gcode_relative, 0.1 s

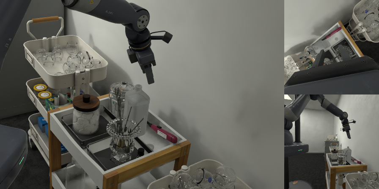R 433 472 916, 22 28 -93, 49 -86 -14, 48. Camera 596 -644 1515, -13 85 -51, 97 21 10

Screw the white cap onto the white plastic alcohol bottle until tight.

G91 G1 X8.1 Y11.6 Z-9.0 A-3.6 B2.0 C1.5 S48.1
